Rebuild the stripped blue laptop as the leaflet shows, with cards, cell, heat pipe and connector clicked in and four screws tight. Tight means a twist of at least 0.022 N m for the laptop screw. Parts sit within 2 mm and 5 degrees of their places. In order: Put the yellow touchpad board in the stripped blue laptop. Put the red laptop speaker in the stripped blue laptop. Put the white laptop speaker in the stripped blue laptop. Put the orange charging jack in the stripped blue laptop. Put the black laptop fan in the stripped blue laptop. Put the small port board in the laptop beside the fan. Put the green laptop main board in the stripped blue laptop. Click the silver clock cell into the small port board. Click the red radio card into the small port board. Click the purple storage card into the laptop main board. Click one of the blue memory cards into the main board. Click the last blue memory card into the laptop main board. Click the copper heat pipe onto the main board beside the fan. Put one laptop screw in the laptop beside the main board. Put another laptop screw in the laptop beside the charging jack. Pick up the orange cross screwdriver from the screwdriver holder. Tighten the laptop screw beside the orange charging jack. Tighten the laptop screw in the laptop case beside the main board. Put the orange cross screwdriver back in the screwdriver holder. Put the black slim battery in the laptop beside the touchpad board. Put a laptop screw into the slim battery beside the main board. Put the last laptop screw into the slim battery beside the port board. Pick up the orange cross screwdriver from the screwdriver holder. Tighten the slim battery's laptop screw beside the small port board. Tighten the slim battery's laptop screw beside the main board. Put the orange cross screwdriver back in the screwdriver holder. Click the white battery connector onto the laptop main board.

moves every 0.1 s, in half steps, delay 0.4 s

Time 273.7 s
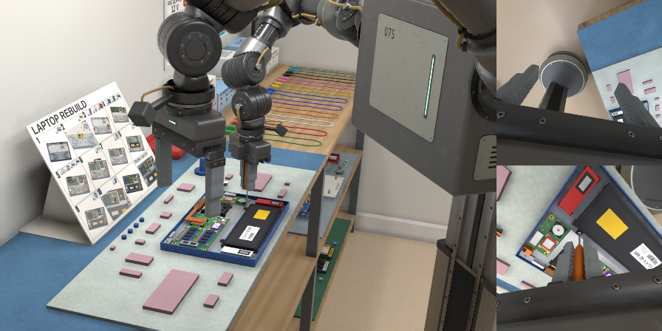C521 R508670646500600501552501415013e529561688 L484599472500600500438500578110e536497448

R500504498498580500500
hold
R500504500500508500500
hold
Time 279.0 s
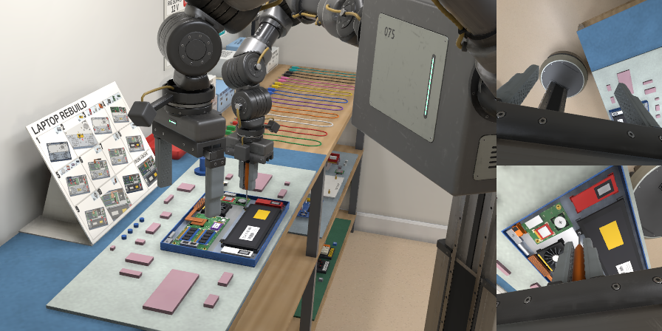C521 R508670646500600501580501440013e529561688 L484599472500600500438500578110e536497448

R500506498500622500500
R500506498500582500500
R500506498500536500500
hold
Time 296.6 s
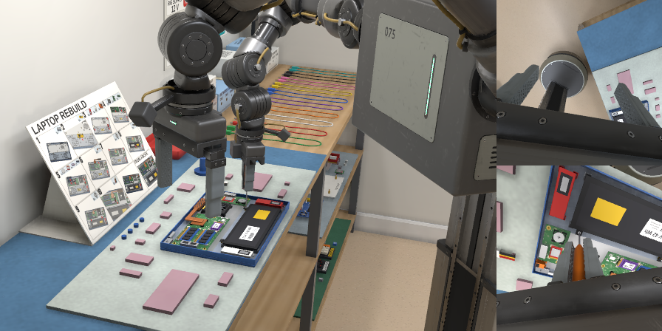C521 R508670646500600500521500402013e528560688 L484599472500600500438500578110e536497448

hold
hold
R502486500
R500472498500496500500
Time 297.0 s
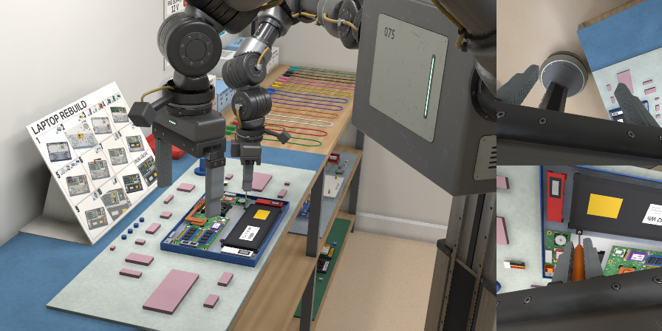C521 R507670646499600500513500401013e528560688 L484599473500600500438500578110e536497448

R498460494500482500500
R497460488500464500500
R496472480500438498500
R492488475500416498500
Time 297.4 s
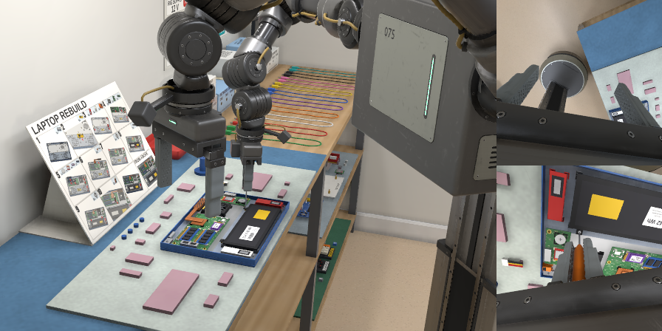C521 R508669646499600500513500401013e528559688 L484599472500600500438500578110e536497448

R490498471500402500500
R490500469500396500500
R493502467500394500500
R493500467500392500500
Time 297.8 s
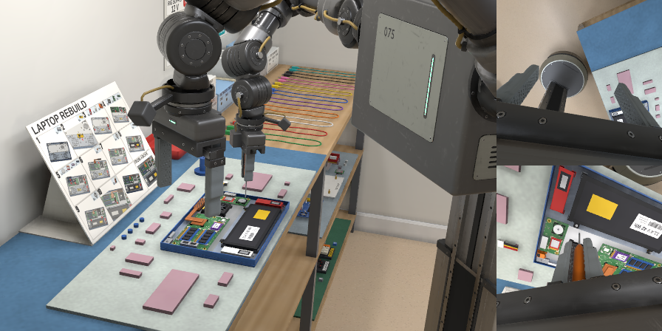C521 R507662644499600500536500407013e528555688 L484599472500600500438500578110e536497448

R493500467500392500500
R491500467500392500500
R491502467500392500500e477544482
R490500469500394500500e470526479
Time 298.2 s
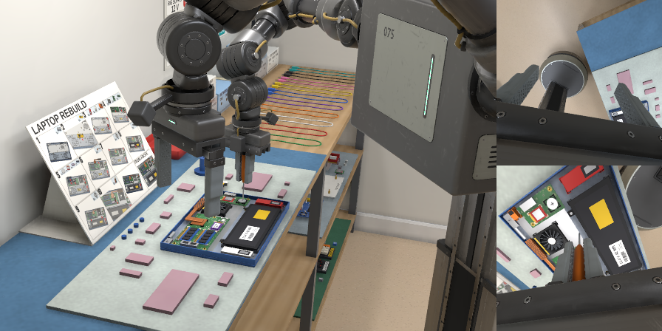C521 R505662638500600499588499453013e527564687 L484599473500600500438500578110e536497448

R489500469500394500500e462510479
R491500467500392500500e458504476
R491500465500392500500e456500476
R491498467498392500500e456492472
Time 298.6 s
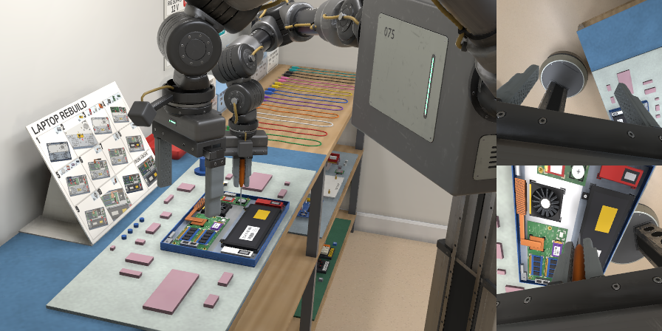C521 R504662631501600499597499526013e524574684 L484599473500600500438500578110e536497448

R491500467498392500500e458492474
R490500469498392500500e458490472
R493500467500392500500e454490470
R491498467500392500500e456490470
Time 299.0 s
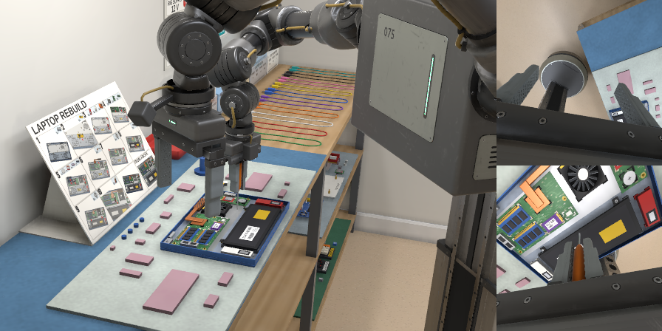C521 R501662625501600500553499585013e516576680 L484599473500600500438500578110e536497448

R491500467498392500500e459486466
R491500467498394500500e462490469
R491498467498392502500e463488465
R493498467500392502500e465496467
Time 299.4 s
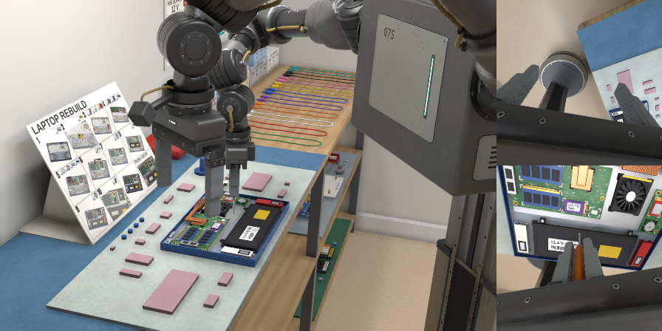C521 R499662618501600500481500598013e507574674 L484599473500600500438500578110e536497448

R490500469500392500500e465492467
R493502467500392500500e465492465
R491500467498394500500e471492467
R492502469498400500500
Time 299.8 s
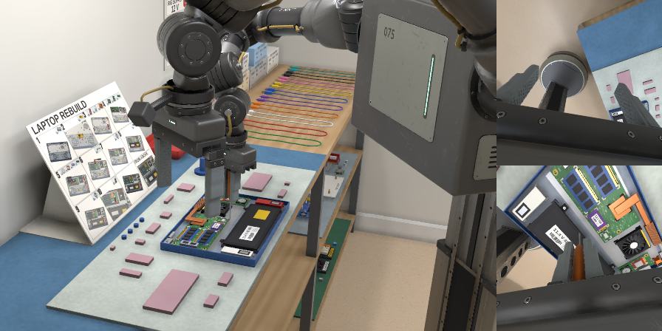C521 R497662612501600500419501559013e499572668 L484599473500600500438500578110e536497448

R494514477500418500500
R495524484500438500500
R497526490500464500500
R498520494498484500500
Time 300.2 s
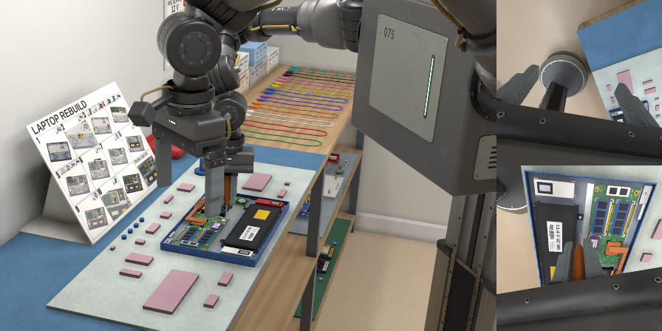C521 R496662605500600500401500489013e492570661 L484599473500600500438500578110e536497448

R500510498
hold
R500500500500500500500
hold
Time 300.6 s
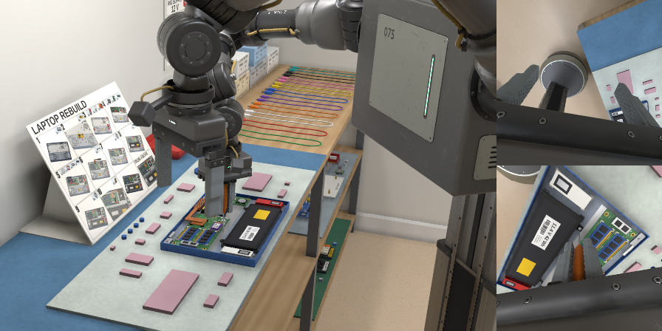C521 R494666601500600500416500446013e489573657 L484599473500600500438500578110e536497448

hold
R502502500502464500500
R502504498502430502500
R502506498500410500500
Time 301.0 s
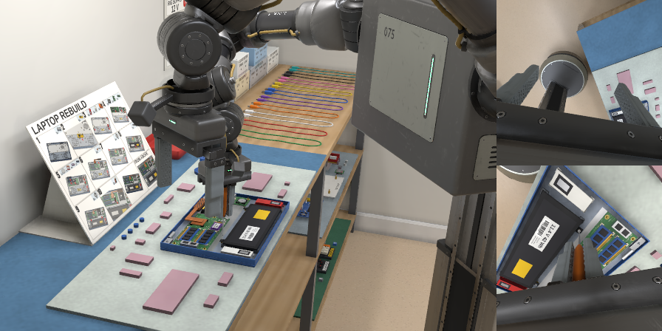C521 R494667601500600499417500444013e490574657 L484599473500600500438500578110e536497448

R502508500500418500500e498500498
R500510502500460500500
R500510500500512500500
R500508500500568500500
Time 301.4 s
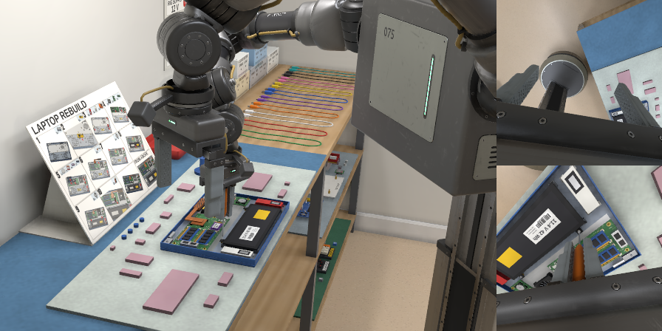C521 R495668601500600500438500422013e489575656 L484599473500600500438500578110e536497448

R500506500500604500500
R500506500500622500500
R500506500498628500500e502502498
R500506500500628502500
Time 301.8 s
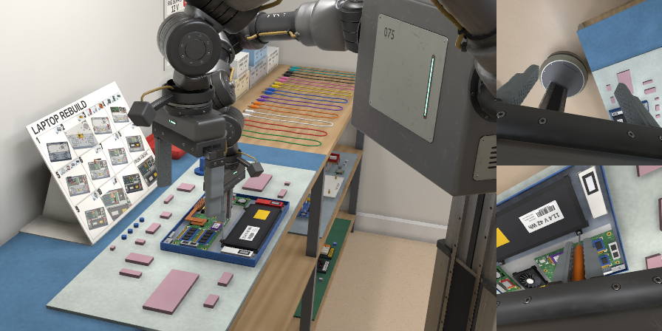C521 R495670601500600500451500413013e489575656 L484599473500600500438500578110e536497448

R500506500500630500500
R500506500500630500500
R500506500498628500500
R500506500498628502500e504504502
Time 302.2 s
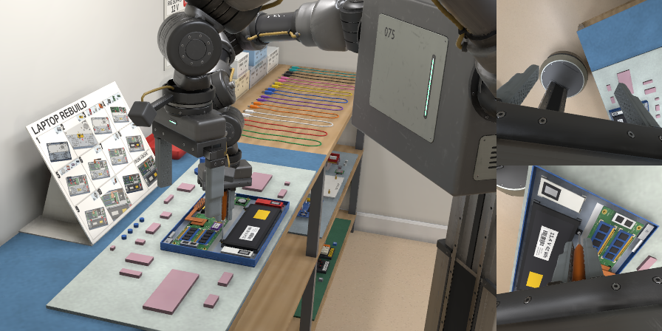C521 R494670601500600500403500476013e489576656 L484599472500600500438500578110e536497448

R500506500498628502500
R500506500500628500500
R500506500500630500500
R500506500498630500500e502500502
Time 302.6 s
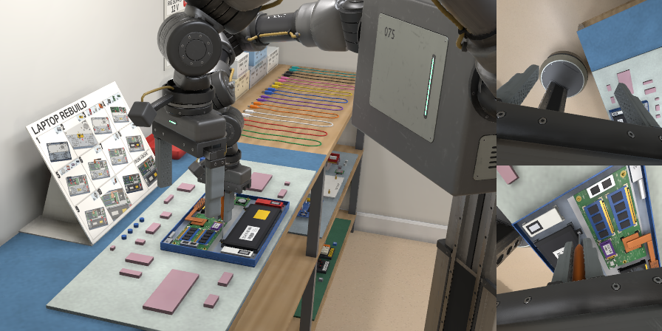C521 R494670601500600501420499559013e489577656 L484599472500600500438500578110e536497448

R502506500498628502500
R502506500498630502500
R502506500500628500500
R500506500498628500500
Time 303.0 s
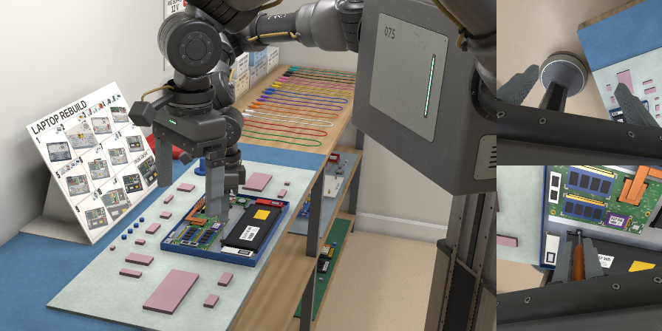C521 R494670601500600501494499600013e490577656 L484599472500600500438500578110e536497448

R502506500500628500500e500502500
R502506500500628500500
R502506500500630500500
R502504500498630500500
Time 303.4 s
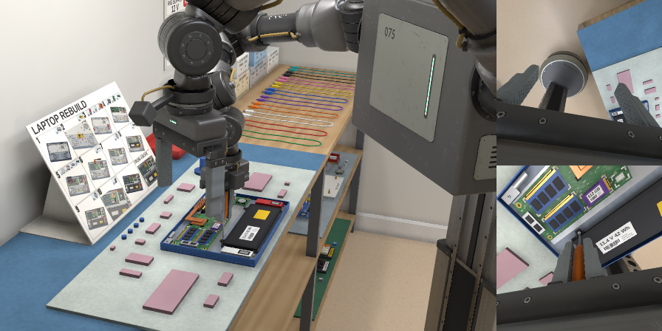C521 R494670602500600501573500568013e490577657 L484599473500600500438500578110e536497448

R502504500498628500500
R500504498500630500500e498502498
R500504498500630500500
R500504498500628500500
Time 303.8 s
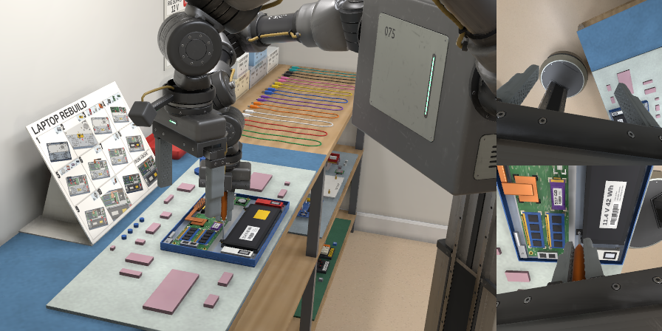C521 R495670602500600501599500488013e490577657 L484599472500600500438500578110e536497448

R500504498500620500500
R500504500500580500500e500502500
hold
hold
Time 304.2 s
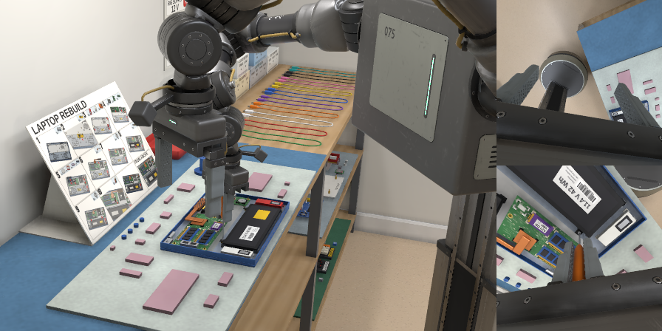C521 R495670601500600501554500416013e490578657 L484599472500600500438500578110e536497448

R502504500500502500500
hold
hold
R500500500500484500500
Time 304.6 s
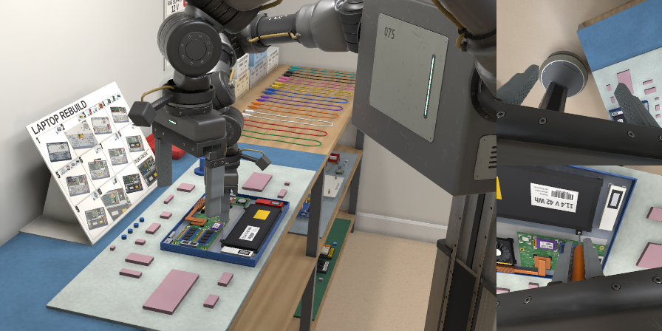C521 R495670601500600500511500401013e491578657 L484599472500600500438500578110e536497448

R502496502500464500500
R500496502500426500500
R500496502500394500500e500494502
R500500500500376500500
R500500500500372500500
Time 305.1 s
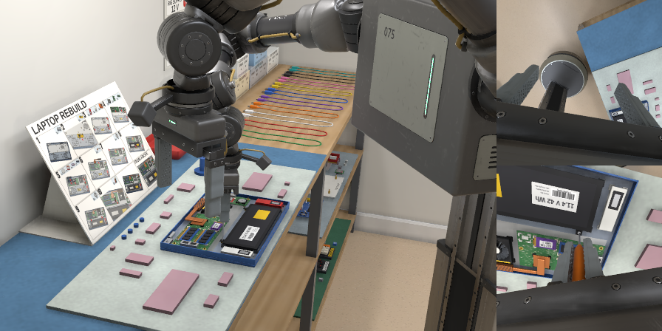C521 R495670601500600500518500402013e491578657 L484599472500600500438500578110e536497448

R500500500500370500500e498496498
R498498500500370500500
R498498500500370500500
R500500500502372500500
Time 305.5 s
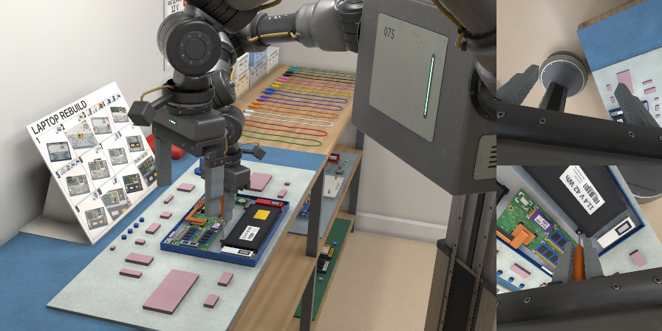C521 R495669602500600500578500437013e491578657 L484599473500600500438500578110e536497448

R500500500502370500500
R500500498500370500500e496494498
R498500500500370500500
R498500500500372500500
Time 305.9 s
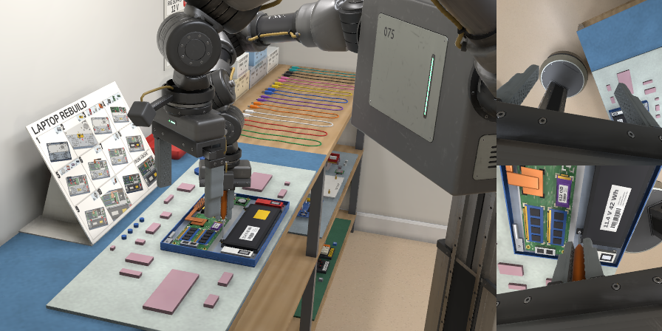C521 R494669602500600500598500521013e491577657 L484599473500600500438500578110e536497448

R500500498500372500500
R500500498500370500500
R500500498500370500500e498496498
R500500498500370500500
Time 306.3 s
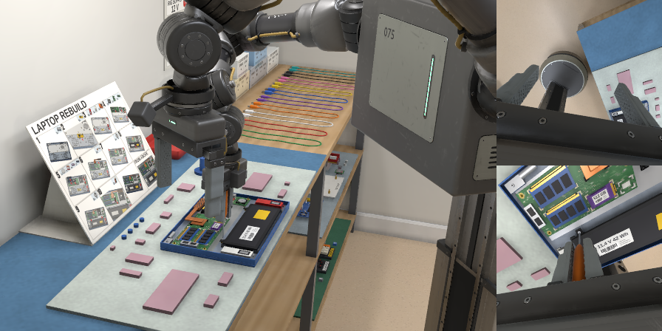C521 R494669602499600501544500590013e490577657 L484599473500600500438500578110e536497448

R502498498500372500500
R502498500500372500500
R502500500500370500500e500498498
R502500500500372500500
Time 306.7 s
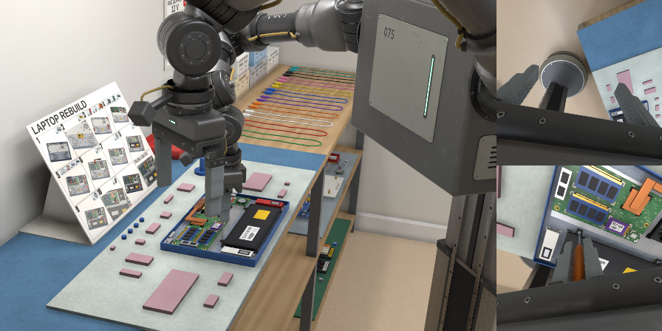C521 R494669601499600500458500591013e490577657 L484599473500600500438500578110e536497448

R502500500500370500500
R502500500500382500500
R500504500502436500500e495498494
R500508500502502500500
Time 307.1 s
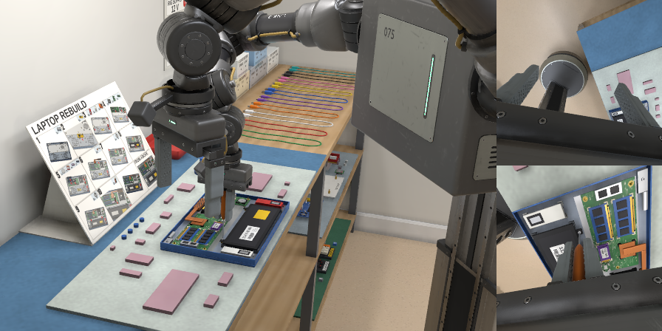C521 R494669601499600500403500524013e490576657 L484599473500600500438500578110e536497448

R498508498500566500500
R498506500498606500500
R498506500498624500500
R498506500498630500500e502502500
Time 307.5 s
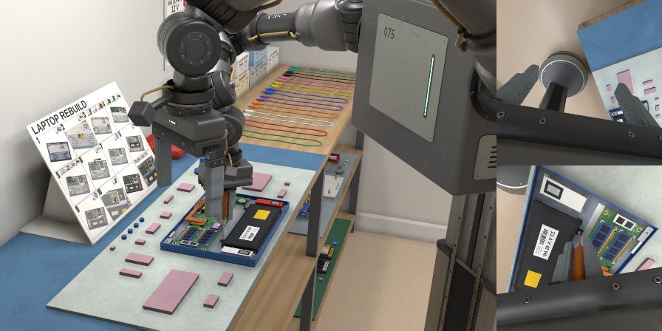C521 R495670601500600500407500463013e490576657 L484599473500600500438500578110e536497448

R498506500500632502500
R498506500500630502500
R500506502500632502500
R500506502500630500500
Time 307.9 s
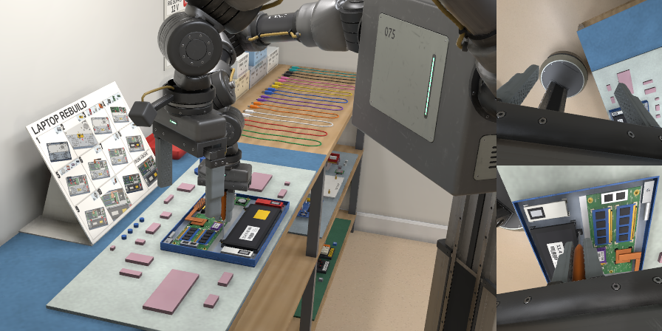C521 R494670601500600500405500532013e490577657 L484599473500600500438500578110e536497448

R500506502500632500500e500502500
R500506502500630500500
R500506502500628500500
R502506502500632500500
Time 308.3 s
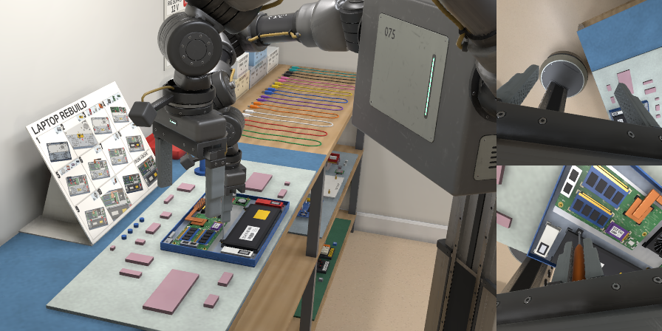C521 R494670601499600500465499594013e490577657 L484599472500600500438500578110e536497448

R502506502500632500500e500502500
R502506502500632500500
R502506502500628500500
R502506502500630500500
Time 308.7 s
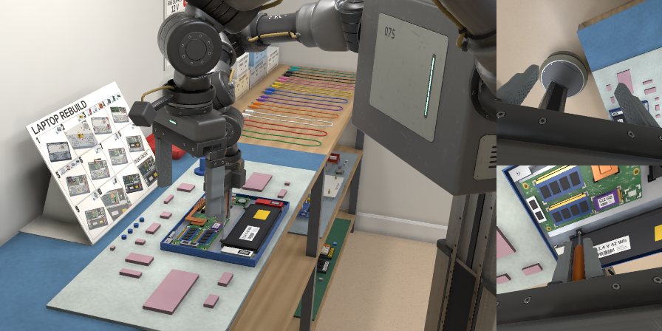C521 R494670601500600501550500587013e490577657 L484599472500600500438500578110e536497448

R502506500500630500500
R502506500500632500500e500504498
R502506500500630500500
R502506500498630500500
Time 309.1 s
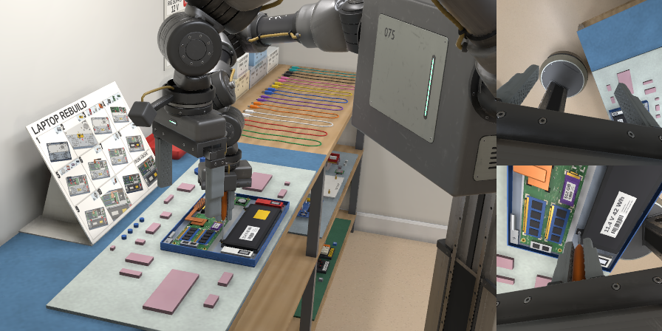C521 R494670602500600500599500516013e491578657 L484599472500600500438500578110e536498448

R502506500498628500500e502502500
R502506498498620500500
R502506498500580498500
R502506498500538498500
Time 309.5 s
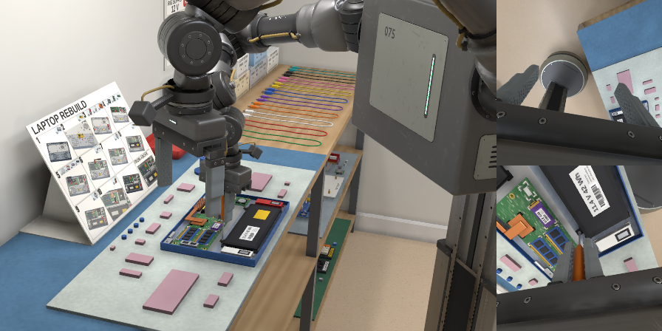C521 R495670602500600501574501433013e491578657 L484599472500600500438500578110e536497448

hold
R502506500
hold
R502502500498492500500
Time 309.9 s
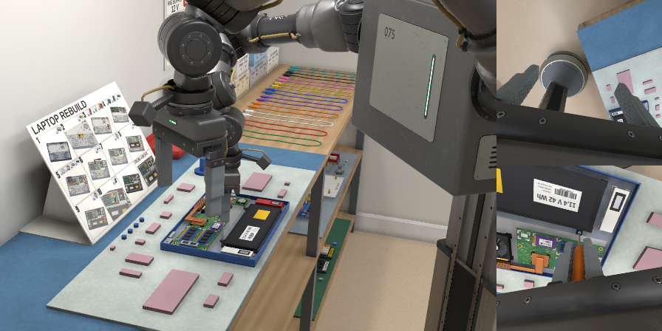C521 R495670601500600501516501401013e491578657 L484599473500600500438500578110e536497448

R502498500498478500500
R502494500498448498500
R502494500500410498500
R500498500500382500500
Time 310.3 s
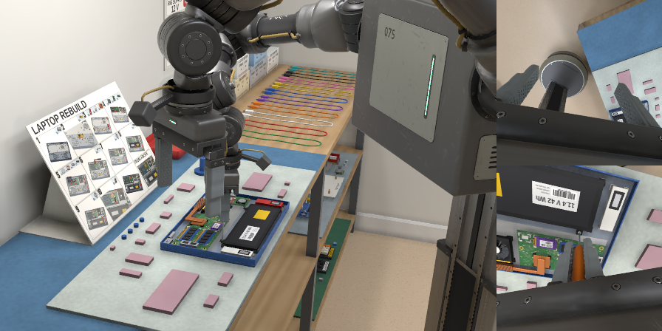C521 R495670601500600501515501401013e491578657 L484599472500600500438500578110e536497448

R500500500500372500500e496494498
R500500502500370500500
R498500502500370502500
R498500500500372502500
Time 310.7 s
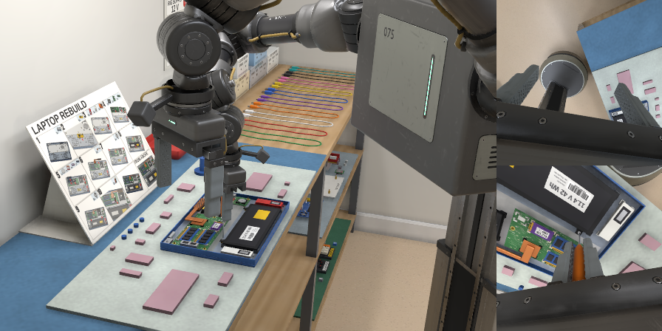C521 R495669602501600500556499417013e491578658 L484599473500600500438500578110e536497448

R498498500500372500500
R500498500500370500500e498498496
R500500500500370500500
R500500498500372500500
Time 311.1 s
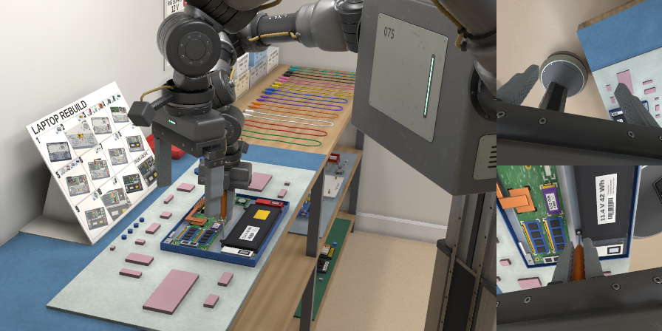C521 R495669602500600500600500492013e491578658 L484599472500600500438500578110e536497448

R498500498500370500500e496496496
R500500500500370502500
R500500500500370502500
R502500498500372500500
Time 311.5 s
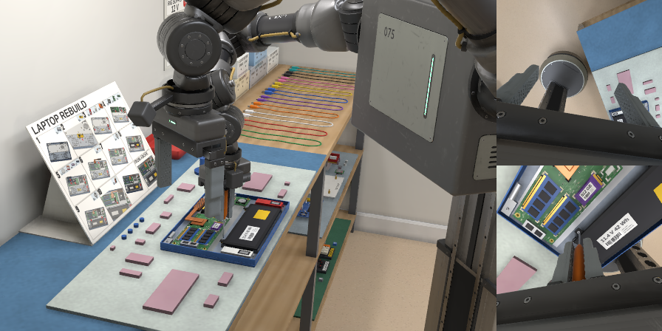C521 R494669602500600500569500572013e491577658 L484599473500600500438500578110e536497448

R500500498500372500500e496494498
R500500498500372500500
R500500498500370500500
R500498498500370500500
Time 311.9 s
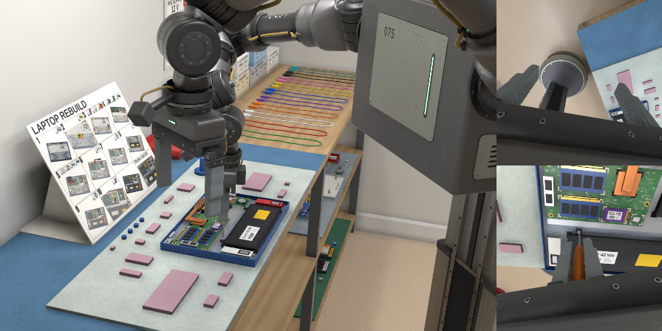C521 R494669602499600500486500599013e491577657 L484599473500600500438500578110e536497448

R500498500500370500500
R502500500500372500500e500498500
R502500500500370500500
R502502500500404500500
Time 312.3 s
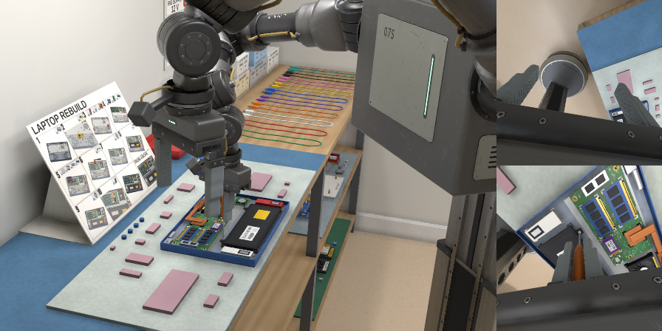C521 R494669601500600500414500551013e490577657 L484599473500600500438500578110e536497448

R500506500500468500500
R500510500500536500500
R500506500500588500500e496498496
R500506500500618500500
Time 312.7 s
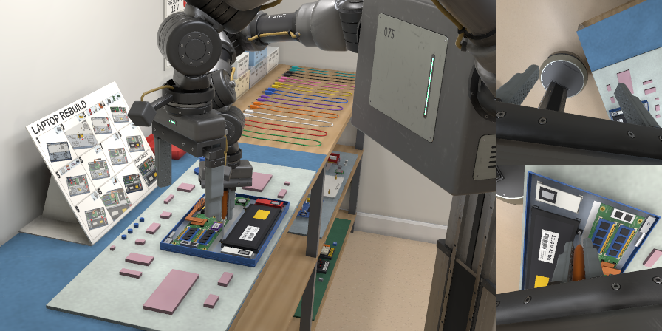C521 R495669601500600500406499467013e490577657 L484599473500600500438500578110e536497448

R498506500500628500500
R498506500500632498500
R500506502500632500500
R500506502500632502500
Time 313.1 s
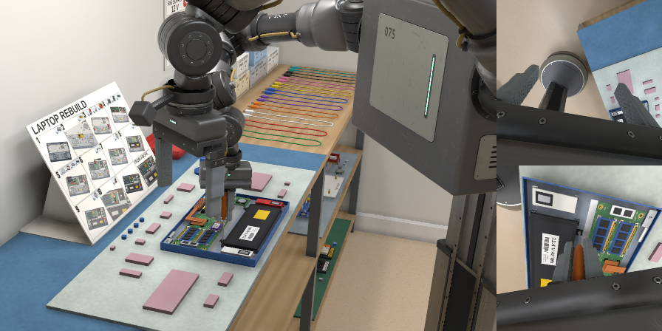C521 R495670601499600500400499496013e490577657 L484599472500600500438500578110e536497448

R500506502500632502500e502502504
R500506502500632500500
R500504502500630500500
R502504502500632500500
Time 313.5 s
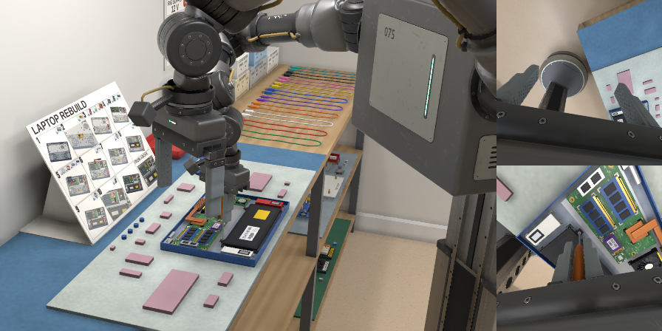C521 R494670601500600500434500575013e490577657 L484599472500600500438500578110e536497448

R502504502500630500500
R502504502500630500500e502502504
R502504502500630500500
R502504502500632500500
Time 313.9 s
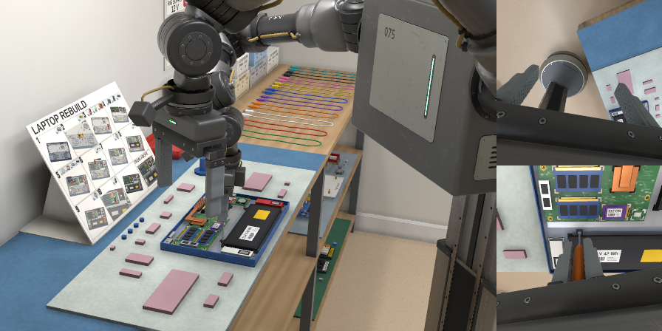C521 R494670601500600501518500598013e490578657 L484599472500600500438500578110e536497448

R502504500500632498500e500502500
R502504500500630498500
R504504500500630500500
R504504500500632500500e502502502
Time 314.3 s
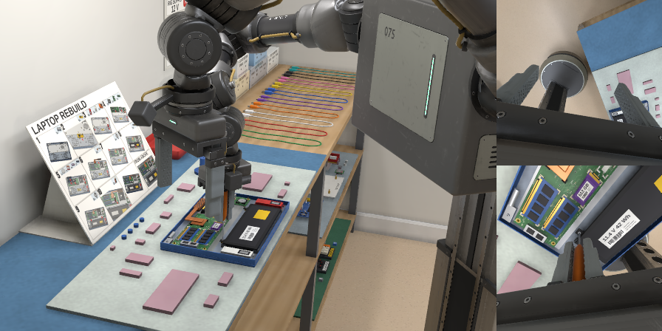C521 R494670602499600500588500548013e491578657 L484599472500600500438500578110e536497448

R502504500498632500500
R502504498498630498500
R502504498500632500500
R502504498500604500500e498502498
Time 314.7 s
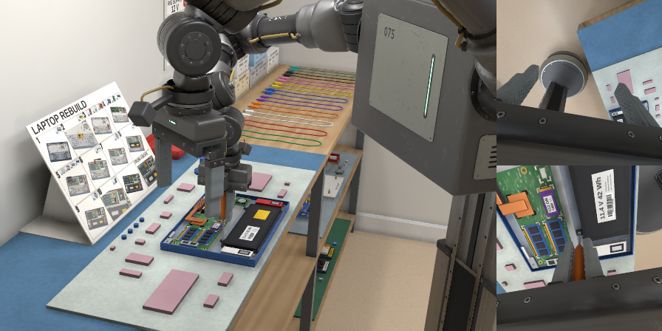C521 R495670602500600501593501462013e491579657 L484599472500600500438500578110e536497448

R502504500500556500500
hold
R502504500498504498500
hold
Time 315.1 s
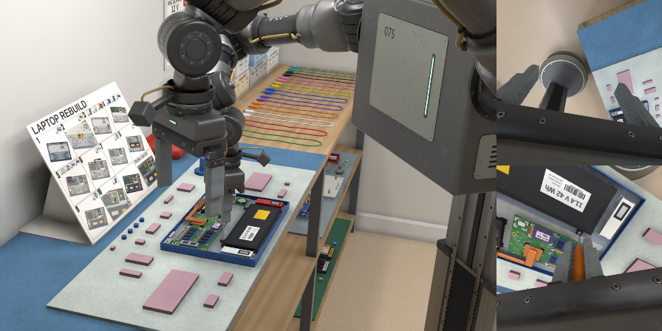C521 R495670601500600500530501404013e492579658 L484599473500600500438500578110e536497448

hold
R502500500500486500500
R502496500500464500500
R500496500500426500500
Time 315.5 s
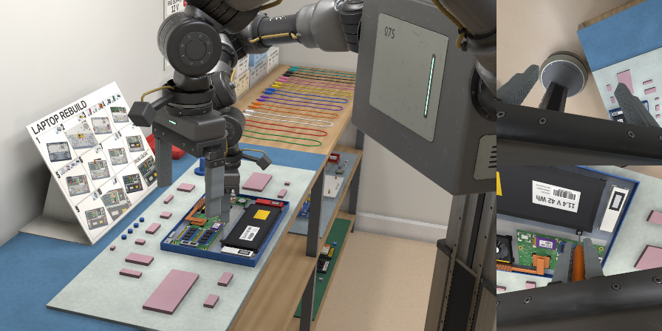C521 R495670602500600500515500401013e491579658 L484599472500600500438500578110e536497448

R500496500500394500500
R500498502502376500500e494494496
R500500502502372500500
R498500500500372500500
